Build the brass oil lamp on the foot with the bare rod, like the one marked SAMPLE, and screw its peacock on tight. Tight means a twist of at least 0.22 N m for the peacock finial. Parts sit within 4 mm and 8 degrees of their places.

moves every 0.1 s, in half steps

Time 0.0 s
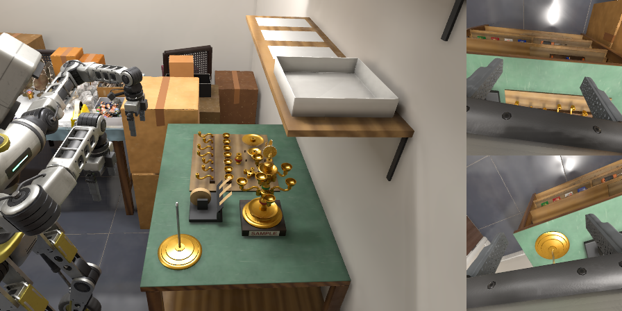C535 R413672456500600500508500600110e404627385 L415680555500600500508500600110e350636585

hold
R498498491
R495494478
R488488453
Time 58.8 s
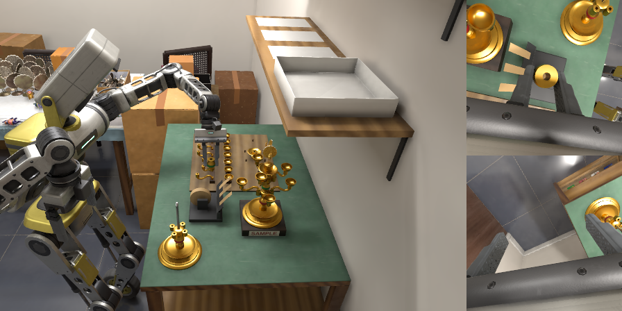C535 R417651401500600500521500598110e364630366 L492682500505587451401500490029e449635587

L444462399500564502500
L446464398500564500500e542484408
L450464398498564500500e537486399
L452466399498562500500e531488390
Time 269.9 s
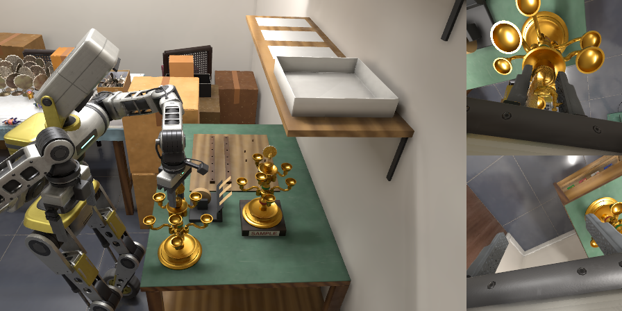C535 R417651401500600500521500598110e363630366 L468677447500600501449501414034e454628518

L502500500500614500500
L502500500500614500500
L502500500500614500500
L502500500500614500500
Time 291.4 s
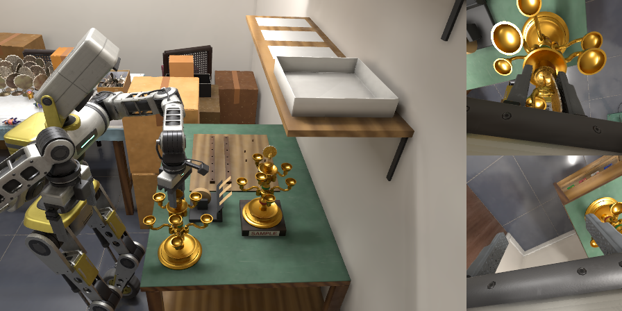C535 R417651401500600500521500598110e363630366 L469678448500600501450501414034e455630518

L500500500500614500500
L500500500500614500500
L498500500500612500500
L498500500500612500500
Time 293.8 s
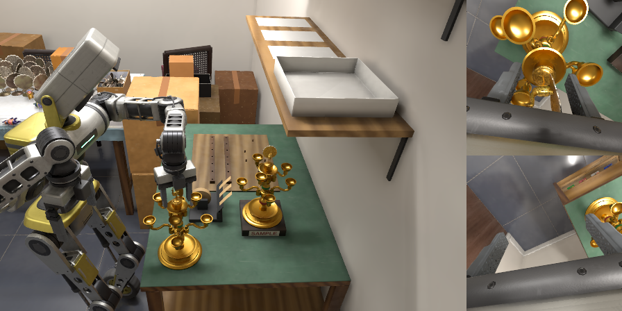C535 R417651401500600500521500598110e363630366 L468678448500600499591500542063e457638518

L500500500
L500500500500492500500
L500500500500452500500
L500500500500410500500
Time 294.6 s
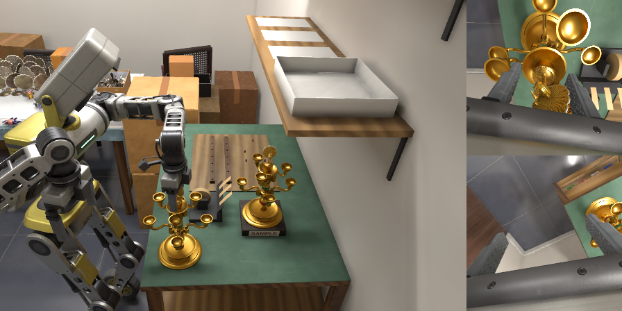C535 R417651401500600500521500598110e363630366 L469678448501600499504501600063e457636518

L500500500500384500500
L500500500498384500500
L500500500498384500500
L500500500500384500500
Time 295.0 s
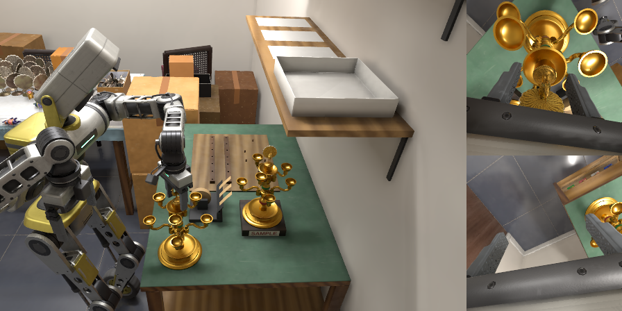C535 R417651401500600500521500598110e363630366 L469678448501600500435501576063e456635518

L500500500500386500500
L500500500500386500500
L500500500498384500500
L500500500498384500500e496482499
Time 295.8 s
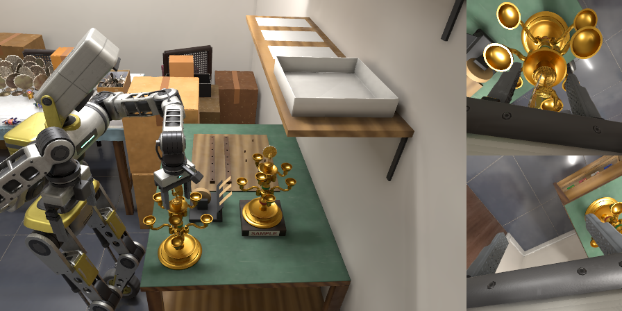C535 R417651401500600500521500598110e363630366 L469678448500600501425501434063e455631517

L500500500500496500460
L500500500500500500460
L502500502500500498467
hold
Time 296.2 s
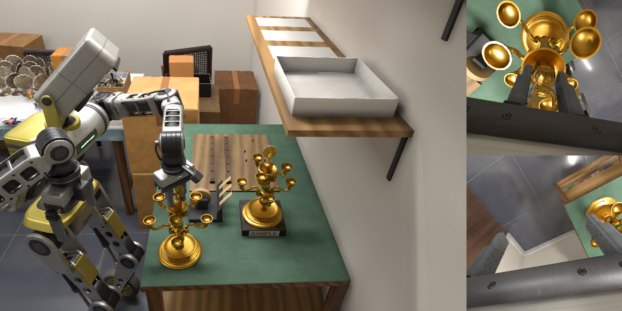C535 R417651401500600500521500598110e363630366 L468678447501600501426501433033e455631517

hold
hold
L502500502500540500500
L502502502500576500500
L502504502500584500500
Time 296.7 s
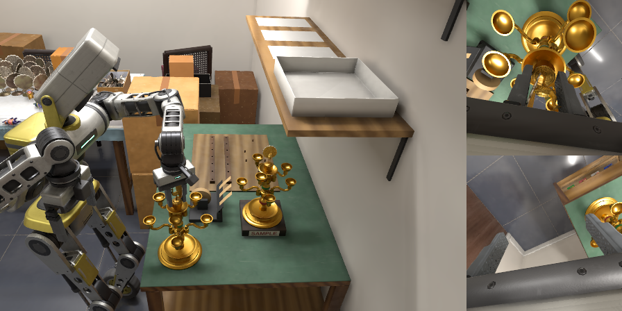C535 R417651401500600500521500598110e363630366 L468678447501600501414501449033e455631518

L502506500500574500500
L502506500500562500500
L502506500500552500500
L502506500500542500500
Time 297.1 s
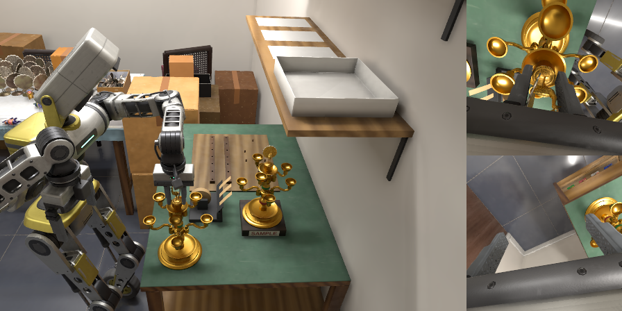C535 R417651401500600500521500598110e363630366 L468678448502600500400502501033e455633518

L502506500500536500500
L502506500500530500500
L502506500500528500500
L502506500500524500500
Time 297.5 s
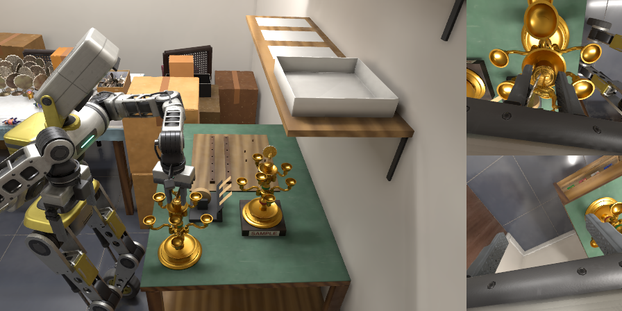C535 R417651401500600500521500598110e363630366 L468678448502600500403502523033e456633518

L502506500500522500500
L502506500500518500500
L502506500500514500500
hold
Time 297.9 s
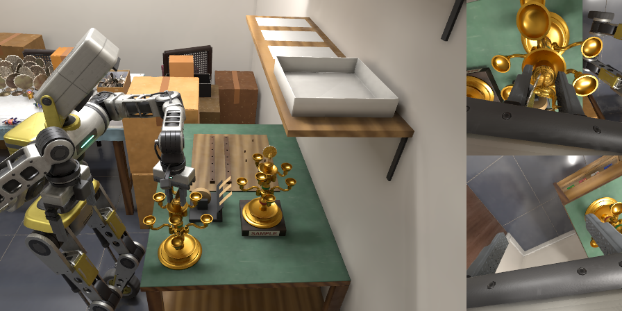C535 R417651401500600500521500598110e363630366 L468678448502600500406502533033e456633518

hold
L500500500500500500500
hold
hold
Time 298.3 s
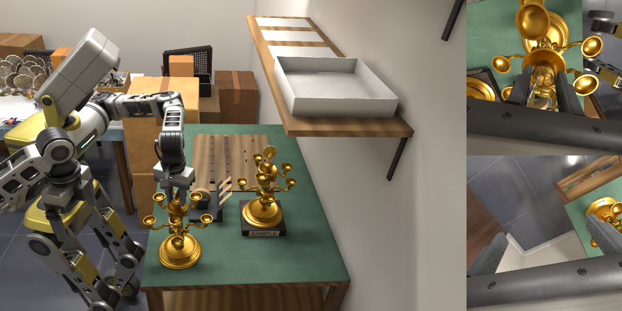C535 R417651401500600500521500598110e363630366 L468678448502600500406502535033e456633518

hold
L502500500500500500530
hold
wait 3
L500500500
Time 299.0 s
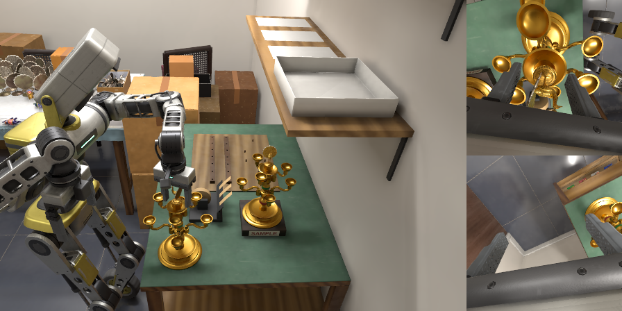C535 R417651401500600500521500598110e363630366 L469678448502600500406502535063e456633518

hold
hold
L500484500500548500500
L500468498500594500500
L502464498500612500500
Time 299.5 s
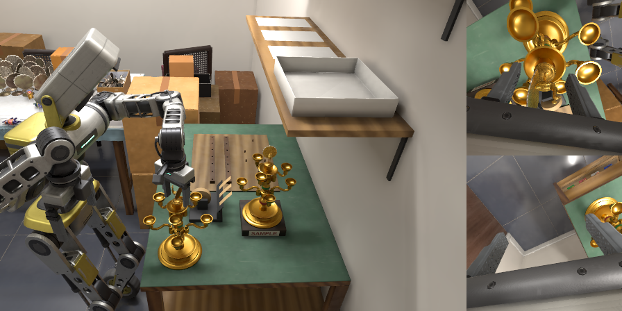C535 R417651401500600500521500598110e363630366 L468676448502600499417502556063e456633518

L506470499500616500500
L511482498500620500500
L513494496500616500500
L509500495500580500500
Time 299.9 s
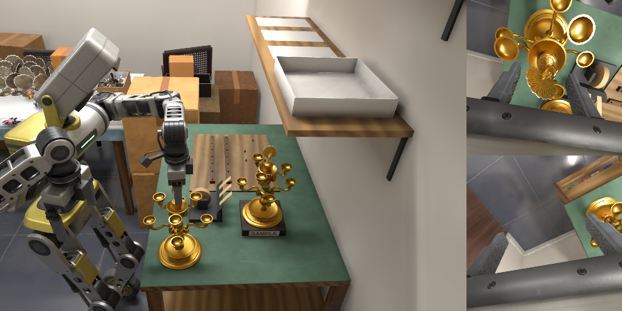C535 R417651401500600500521500598110e363630366 L470670447500600498488502599063e455632516

L504500499500534500500
hold
hold
L500500500500498500460
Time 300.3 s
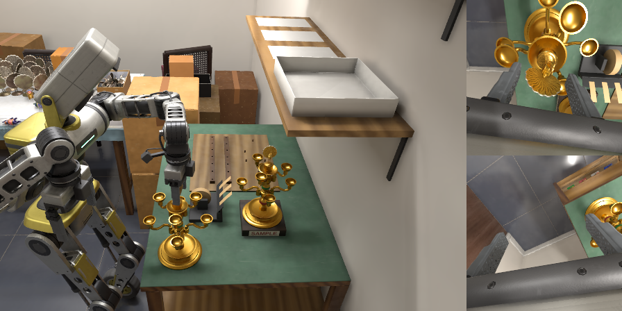C535 R417651401500600500521500598110e363630366 L471670447500600498513502599063e455633516

L500500500500500500460
L500500500500500500460
L500500502500500500490
L500500500500500500490
L500500500500500500490
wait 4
L500502500500506500500
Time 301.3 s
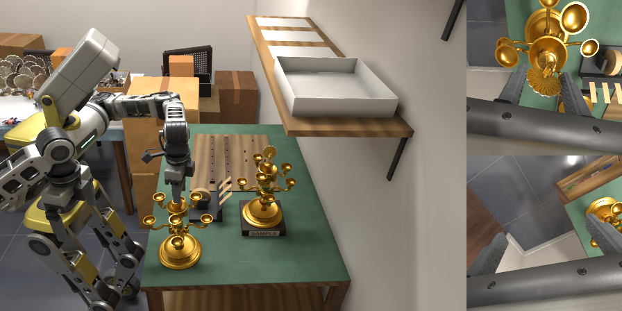C535 R417651401500600500521500598110e363630366 L471670447500600498513502599047e455633516

L500504500500514500500
L500504500500518500500
L500506500500518500500
L500506500500514500500
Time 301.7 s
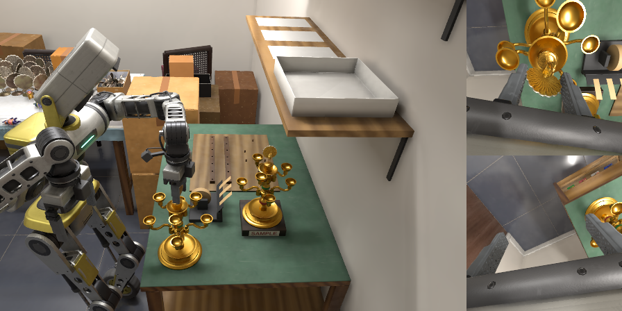C535 R417651401500600500521500598110e363630366 L471670446500600498521502598047e455633516

hold
hold
L500500500500500500500
hold
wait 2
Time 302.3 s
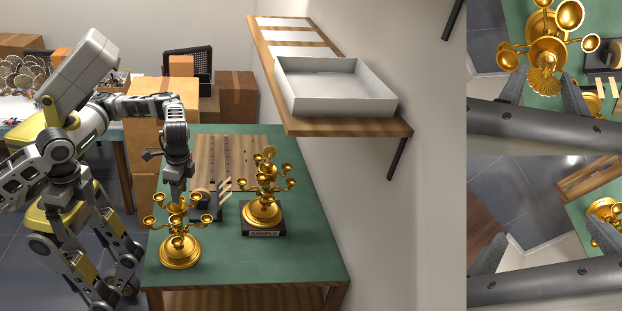C535 R417651401500600500521500598110e363630366 L471670446500600498524502597047e455633516

L500500500500500500516
hold
hold
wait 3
L500492500500502500500
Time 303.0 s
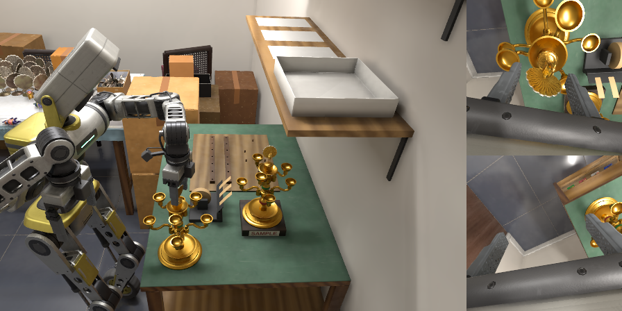C535 R417651401500600500521500598110e363630366 L471670446500600498524502597063e455633516

L500480500
L500454500e485464491
L500428502e475446490
L490414511e472436497
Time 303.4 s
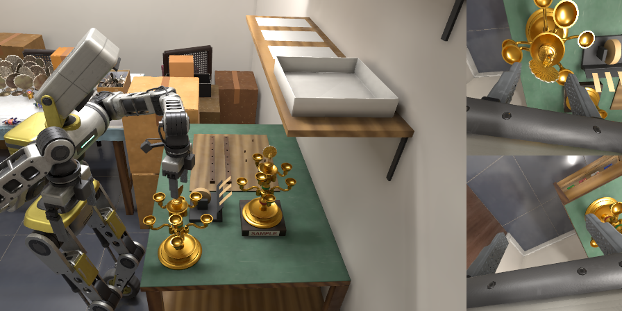C535 R417651401500600500521500598110e363630366 L471661447500600498525502597063e452626514

L480414523e478440512
L466428545e490442545
L451450561e496444572
L446470568e498452583
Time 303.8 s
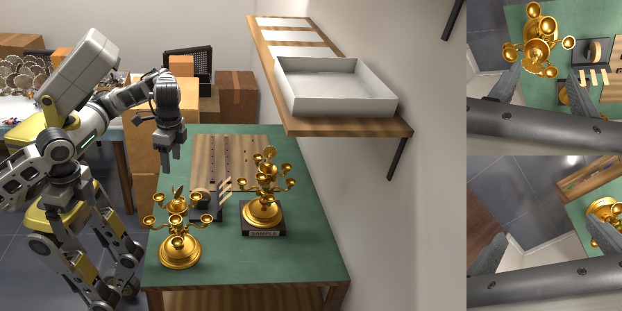C535 R417651401500600500521500598110e363630366 L465647453500600498525502597063e449613523

L449484562e502468575
L462494546
L477500529
L489502514
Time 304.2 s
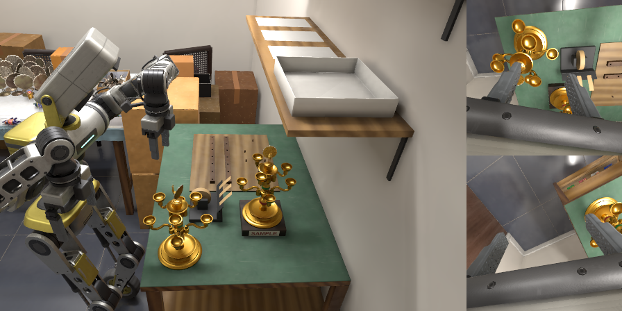C535 R417651401500600500521500598110e363630366 L456644465500600498525502597063e449609535

hold
L500500500
hold
hold
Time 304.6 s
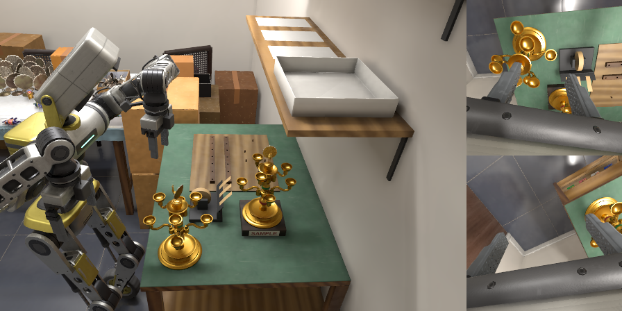C535 R417651401500600500521500598110e363630366 L455644466500600498525502597063e449609536

hold
hold
hold
hold
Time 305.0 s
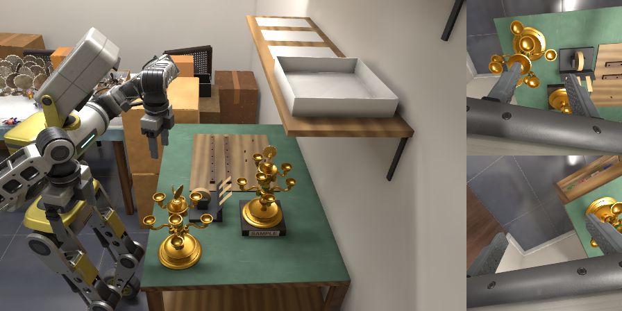C535 R417651401500600500521500598110e363630366 L455644466500600498525502597063e449609536

done
